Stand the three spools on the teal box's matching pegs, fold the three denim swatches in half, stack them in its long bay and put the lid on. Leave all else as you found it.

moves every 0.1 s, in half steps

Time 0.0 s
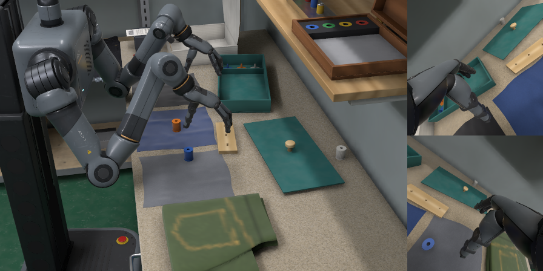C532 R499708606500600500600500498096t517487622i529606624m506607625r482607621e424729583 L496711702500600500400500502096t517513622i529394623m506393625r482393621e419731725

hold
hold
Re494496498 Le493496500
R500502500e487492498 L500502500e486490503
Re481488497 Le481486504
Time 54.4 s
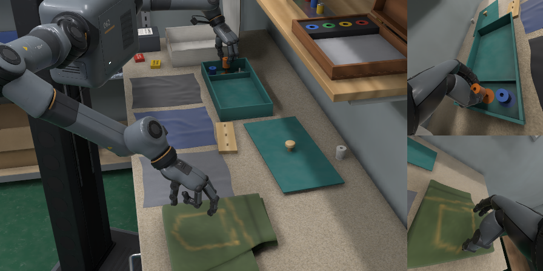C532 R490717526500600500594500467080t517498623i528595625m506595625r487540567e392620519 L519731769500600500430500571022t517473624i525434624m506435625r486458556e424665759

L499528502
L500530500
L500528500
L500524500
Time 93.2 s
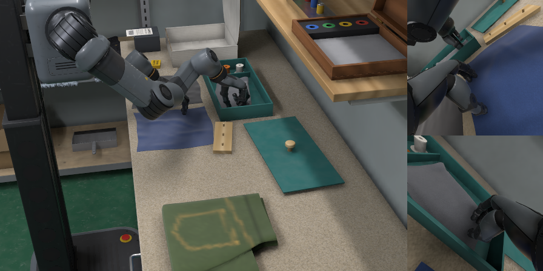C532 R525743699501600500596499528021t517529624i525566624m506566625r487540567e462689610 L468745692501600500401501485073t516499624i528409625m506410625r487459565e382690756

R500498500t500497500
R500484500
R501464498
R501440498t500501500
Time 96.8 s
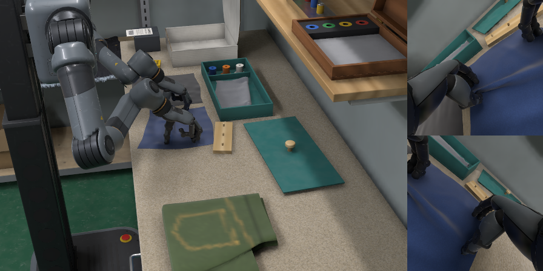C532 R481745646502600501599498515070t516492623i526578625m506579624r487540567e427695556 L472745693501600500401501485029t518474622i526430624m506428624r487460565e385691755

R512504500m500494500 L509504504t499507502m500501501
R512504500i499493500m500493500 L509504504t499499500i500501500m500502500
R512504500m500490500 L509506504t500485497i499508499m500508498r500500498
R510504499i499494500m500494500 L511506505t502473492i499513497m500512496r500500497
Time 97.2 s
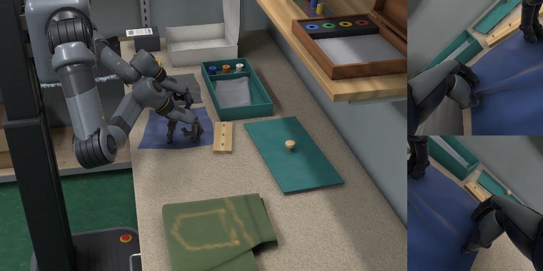C532 R482745647502600500599498515061t516493623i526571625m506571624r487540567e428695557 L474745693501600500401501485029t517477623i526431624m506431624r487460566e386691755

R510504499m500495500 L513504506t503469490i499514497m500512496
R512504500i499493500m500494500 L512502503t502479492i499512497m500510497r500500497
R513504499i499490500m500491500 L511502502t501489496i499509498m500507498r500500497
R511504498t501514502i500497499m500497499r500500499 L511502502t501490496i499510497
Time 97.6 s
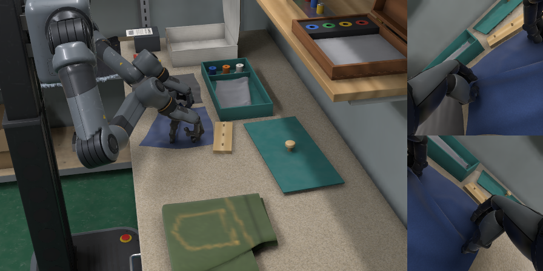C532 R484745647502600501599498515052t516494623i525563625m506563624r487540567e429695558 L476745694501600500401501485000t519454618i525440623m506442621r487460562e388692755

Rt501528501i499492497m500493496r500500497 Lt501488495i499511496m500506498r500500497
Rt502537498i499489495m500490494 Lt501487495i499512496m500507498
R506504499m500491496r500500497 Lr500499497
Rt502528496i499492498m500493498r500500497 L503502499499500502500t502486494i499513496m500507497
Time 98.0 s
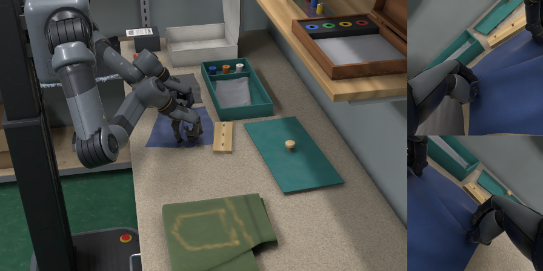C532 R484745647501600500599499515012t517522624i524551620m506552619r487540563e429695558 L477745694501600500401501485000t518454619i525440624m506444622r487459558e388692755

Rt500501500i501509505m500507506r500500503 Lt502485494i499514496m500508497
Ri501507505m500505506 Li499514495r500499499
Ri500504503m500502504 Lt502484493i499514495m500509497
Ri500496501m500496501 L502504501t502483492i499515495m500509496r500499499
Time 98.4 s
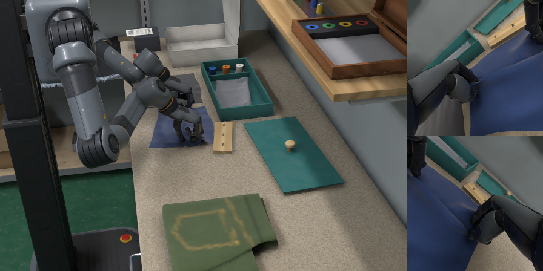C532 R485745647501600500599499515015t517525623i524557625m506555625r487540566e429695558 L477745694501600500401501485000t518454620i525441624m506445623r487458557e388692755

Ri500495500m500495500
Rt499495500i499494500m500495500 Lm500509496
Ri499493499m500494500 Lt502482491i499515494m500510495
Rt500512498i500494497m500496497r500500499
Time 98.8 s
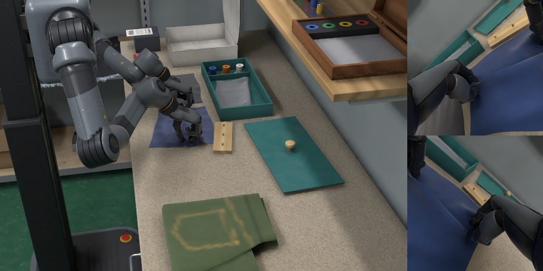C532 R485745647502600500599498515011t517522623i524550625m506550625r487540567e429695558 L477745694501600500401501485000t518455620i525441625m506445623r486458556e388692755

Rt501525494i499490495m500491494r500500497
Rt503535489i499488494m500488492
Rr500500497
Ri499489495r500500497
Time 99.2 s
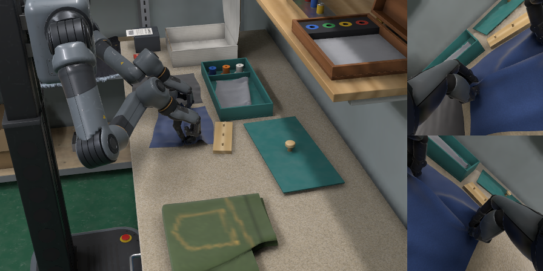C532 R485745647501600500599499515000t517532623i523546623m506546622r487540563e429695558 L477745694501600500401501485000t518455620i525441625m506445623r486458556e388692755

Rt503528489i499488495m500489495r500500497
Rt503528489r500500497
Ri499487494m500490495r500500497
Rt503530488i499487493m500490494
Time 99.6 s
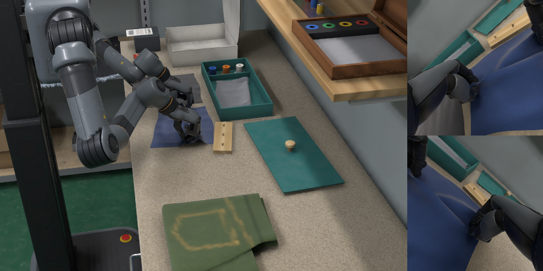C532 R485745647501600501599499515000t517532623i523546623m506544622r487540559e429695558 L477745694501600500401501485000t518455620i525441625m506445623r486458556e388692755

Rr500501498
R504504498i499487494
Rr500501499
Rr500501499
Rt504531488r500501499
R502504497r500501499
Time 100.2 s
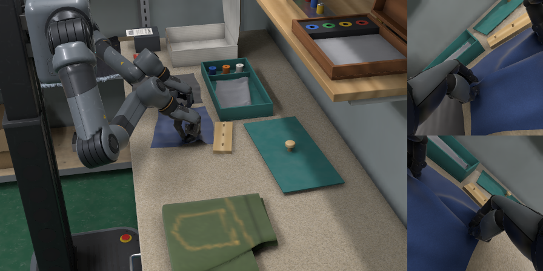C532 R485745647501600501599499515000t517532623i523545623m506544622r487542557e429695558 L477745694501600500401501485000t518455620i525441625m506445623r486458556e388692755

hold
Rt504531487
hold
R504500498t503529488i499489495m500492495
R504490498t501513495i500505501m500507500r500499503
R504478498t500491500i502525503m500527503r500499505
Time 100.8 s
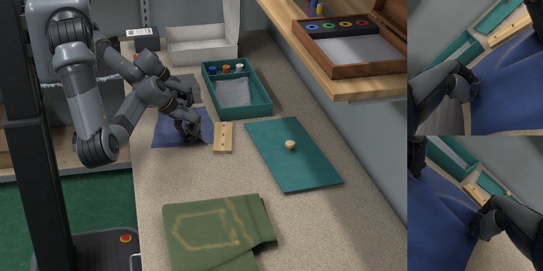C532 R485744647501600500599499515000t517534623i523546623m506545622r487542557e429695558 L477745694501600500401501485000t518455620i525441625m506445623r486458556e388692755

R503472499t500477501i503535502m500537503r500497507e511494498
R499470502t500473501i503530499m500529501r500498507
R491474503t500485500i501515498r500500505
R488484504i501506499r500501503
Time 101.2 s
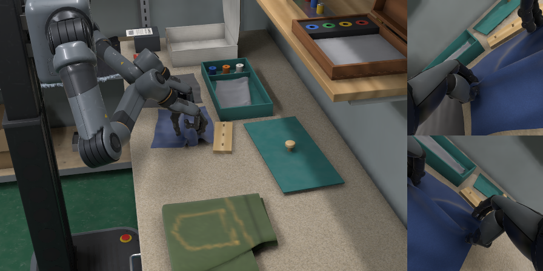C532 R484738647502600500599498515052t517512624i527580625m506581625r487540565e430694557 L477745694501600500401501485000t518455620i525441625m506445623r486458556e388691755

R489506505i500502500
R492524504
R496532502
R500532500
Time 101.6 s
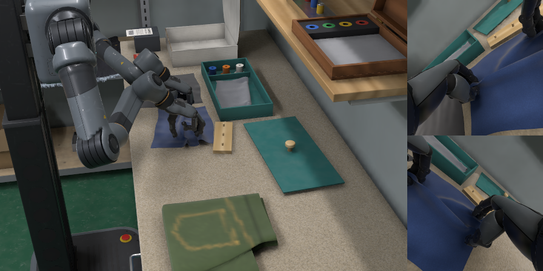C532 R482741648501600500599499515054t517511624i527582625m506582624r487541567e429695558 L477745694501600500401501485000t518455620i525441625m506445623r486458556e388691755

R502528501
R500522500t500504500i500496500m500496500
R500514500t500507500i500497500m500497500
Rt501518498i499492499m500492499r500500497
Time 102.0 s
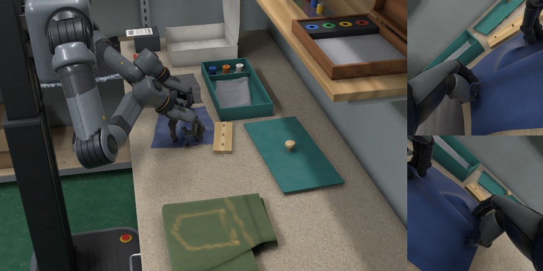C532 R482745648502600500599498515051t516512624i527580625m506580624r487541567e428695558 L477745694501600500401501485000t518455620i525441625m506445623r486458556e388691755

R503508499t502529494i499487498m500487497
R507508500t503533492i499486497m500486496r500500497
Rt503527492i499487498m500488497r500500497
R506502499t502515495i499489498m500490498r500500497
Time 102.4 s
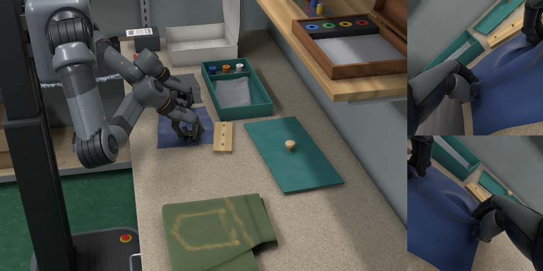C532 R483746648501600500599499515006t519544617i525566622m506566621r487541563e428696559 L477745694501600500401501485000t518455620i525441625m506445623r486458556e388691755

R503500499t500507498i499490498m500492499r500500497
R503500499t500505499i499491498m500493499r500500497
R504500501t501507498i499491498m500493499
R504500501t501509498i499490498m500493499r500501497
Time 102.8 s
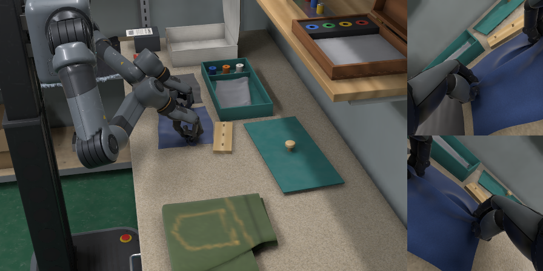C532 R484746648501600500599499515000t518546617i525561622m506559621r487541559e429696559 L477745694501600500401501485000t518455620i525441625m506445623r486458556e388691755

R504500501t501511496i499490497m500493498
R504500501t502512495i499489497m500492497
R504500501t502513495i499488497m500492497r500501499
R504500501m500492497
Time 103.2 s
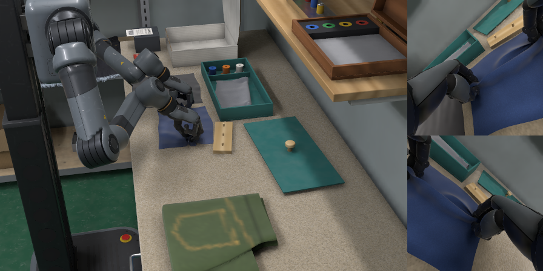C532 R484745648501600500599499515000t518546619i525560623m506557622r487542557e429696559 L477745694501600500401501485000t518455620i525441625m506445623r486458556e388691755

Rt502515494i499487496m500491497
Rt502516493i499486495m500490496r500501500
hold
Rt503517492i499486495
Rm500490495
Rt503518492
R503494499 L502496501
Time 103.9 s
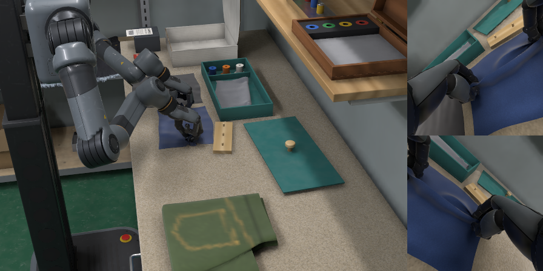C532 R485745648502600500599498515000t517545620i525559624m506556623r486543557e429696559 L477745694501600500401501485000t518455620i525441625m506445623r486458556e388691755

R507476500i499486495e514494497 L504478501
R514452500t503518491i499485494 L514452500
R526428500500498500500m500489495 L528428501501500498500t502481491e533492508
R538416504501496498500t503519491 L539414502501498498500e546492506
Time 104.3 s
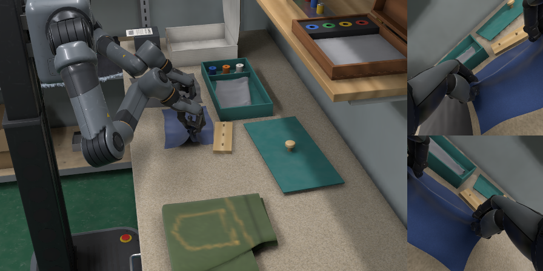C532 R488735648501600500599498515000t517546620i525559624m506556623r486543557e433694559 L480735694501600500401501485000t518455620i525441625m506445623r486458556e392691756

R552416505502494497500 L551414507502496497500e555496500
R553428506502492497500i499484494 L552426505i499516494
R543446504499494497500m500489494 L543446504499498497500
R527466503501496498500 L527466503499498497500
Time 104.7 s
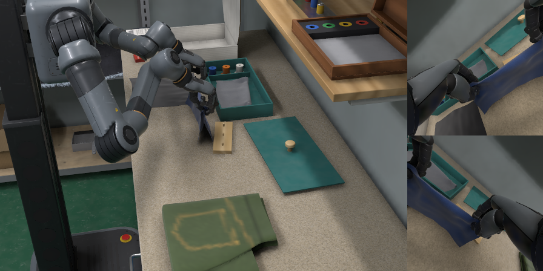C532 R498720649503600501598496520000t517546620i525559625m506555624r486543557e442691560 L491719695503600500402503483000t518454620i525441625m506445623r486458556e402690755

R511482502501498498500 L511484502m500510495
hold
hold
hold
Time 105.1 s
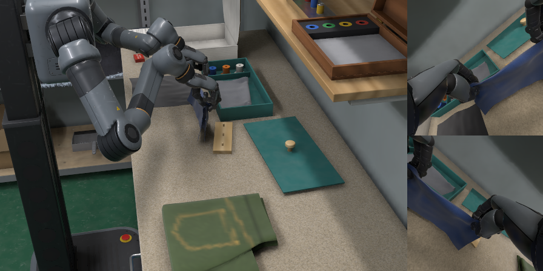C532 R500717650504600502598495521000t517545620i525559625m506555624r486543557e443691560 L492717695504600501402504482000t518454620i525441625m506445623r486458556e404690755

hold
hold
hold
hold
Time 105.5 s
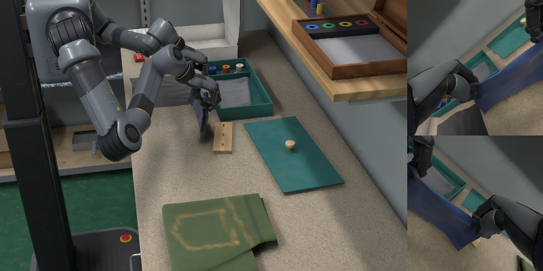C532 R500717650504600502598495521000t517545620i525559625m506555624r486543557e443691560 L492717695504600501402504482000t518454620i525441625m506445623r486458556e404690755

hold
hold
hold
hold
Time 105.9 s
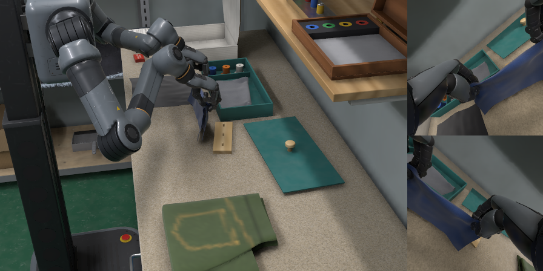C532 R500717650504600502598495521000t517545620i525559625m506555624r486543557e443691560 L492718695504600501402504482000t518454620i525441625m506445623r486458556e404690755

hold
hold
hold
hold
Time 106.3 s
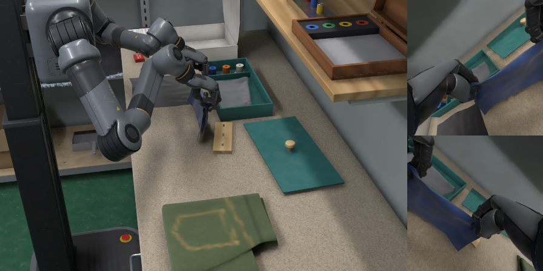C532 R500717650504600502598495521000t517545620i525559625m506555624r486543557e443691560 L492718695504600501402504482000t518454620i525441625m506445623r486458556e404690755

hold
hold
R500498522501496498500 L498498521501498498500
R503496547502492497500 L499496545501496496500
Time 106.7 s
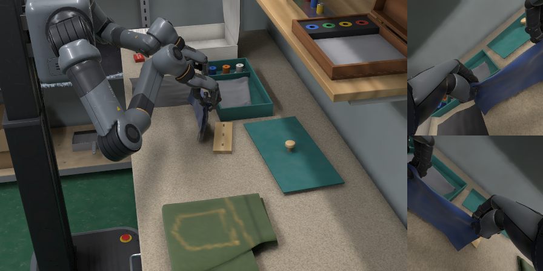C532 R500717651505600502597495522000t517545620i525559625m506555624r486543557e444691562 L492717697504600501402504482000t518454620i525441625m506445623r486458556e403689756

R504494574503488495500e534508546 L499494574502494494500
R503494593504484493500e541506558 L498494594501494491500
R505492601507482493500 L498492602502492489500
R505492601507482493500 L498492602504492491500e441452538
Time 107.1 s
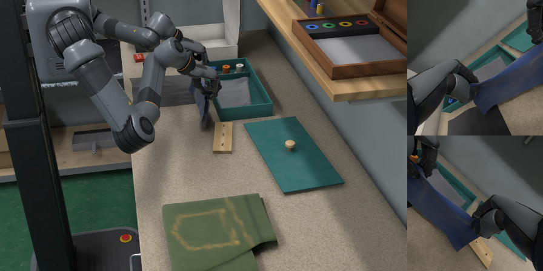C532 R501716670508599506594490532000t517545620i525559625m506555624r486543557e451693574 L492716716510599502403510477000t518454620i525441625m506445623r486458556e391682764

R512496601507482493500 L506496600504492491500e449452534
R526502596508484491500 L519502594503494488500
R550512576510486488500 L545512577504496486500
R575524554512492486500 L570524558505498484500
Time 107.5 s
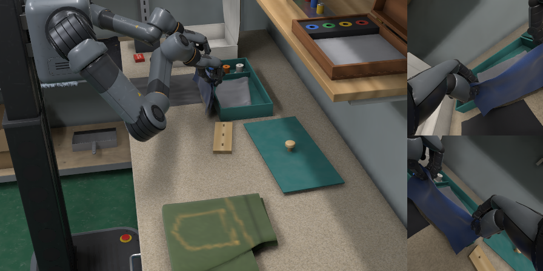C532 R507716691514598513589482542000t517545620i525559625m506555623r486543557e458693588 L497717736518598505406519473000t518454620i525441625m506445623r486458556e384675768

R589532532510496488500e519488522 L586532533505500484500
R592538517509498487500e518488517 L592538517504502486500m500510495
R584544510508500488500 L584544510503502488500
R574552508505500492500 L574550508502502489500
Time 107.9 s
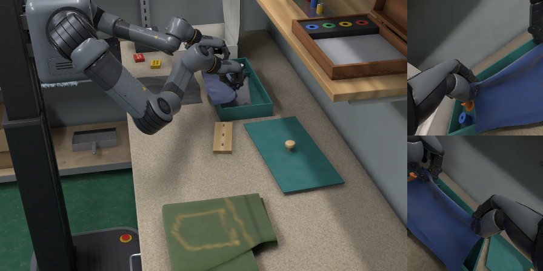C532 R527725696522596519586472542000t517545620i525558625m506555623r486543557e462691593 L516725742528596508408529474000t518454620i525441625m506445623r486458556e395683763

R562556507504500493500 L561554506
R552558505 L550556504501502496500
R539550502 L538550501
R528538501 L526540500
